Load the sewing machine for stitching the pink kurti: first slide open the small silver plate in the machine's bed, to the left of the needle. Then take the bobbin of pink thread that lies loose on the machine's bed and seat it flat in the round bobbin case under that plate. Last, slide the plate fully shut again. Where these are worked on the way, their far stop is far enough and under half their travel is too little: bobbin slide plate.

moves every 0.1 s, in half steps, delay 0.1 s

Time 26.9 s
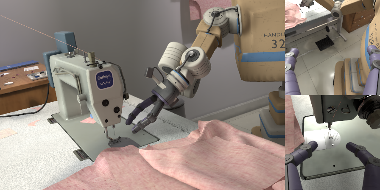C515 R484575467419553475472504596053t500464646i500534647e525572534 L644524507414550511510496599126t500575646i500426647e746525496

R540472508483488506500e500520522
R532478506487490505500e498514517
R524484503490492503500e498508510
R515490503e500504504
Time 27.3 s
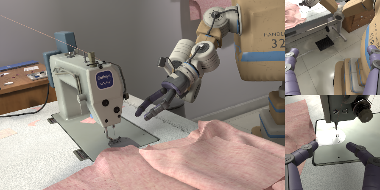C515 R492570468420546462464513592053t500465646i500534647e526576538 L644524507414550511510496599126t500575646i500426647e746525496

hold
hold
R501496502
R501496502498500501500
hold
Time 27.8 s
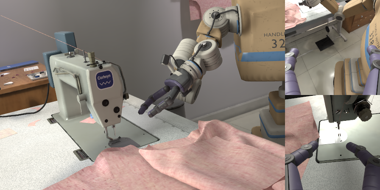C515 R493569468420546461463514592053t500465646i500534647e526576538 L644524507414550511510496599126t500575646i500426647e746525496

hold
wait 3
R500496500
hold
R498498501
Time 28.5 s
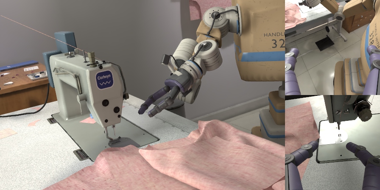C515 R493569467420545461463514592053t500465646i500534647e526575538 L644524507414550511510496599126t500575646i500426647e746525496

hold
hold
R501496502
hold
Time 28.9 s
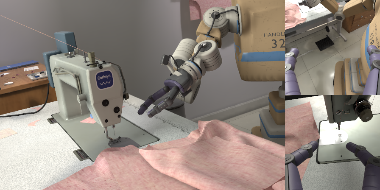C515 R493569467420545461463514592053t500465646i500534647e525575538 L644524507414550511510496599126t500575646i500426647e746525496

hold
hold
hold
hold
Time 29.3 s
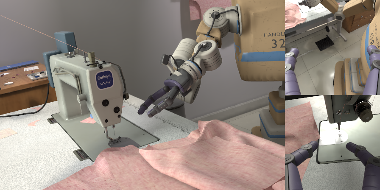C515 R493569467420545461463514592053t500465646i500534647e525575538 L644524507414550511510496599126t500575646i500426647e746525496

hold
hold
hold
hold
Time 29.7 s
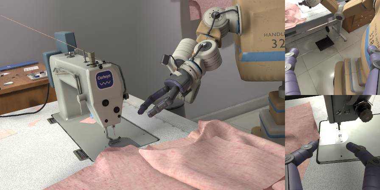C515 R493569467420545461463514592053t500465646i500534647e525575538 L644524507414550511510496599126t500575646i500426647e746525496

done
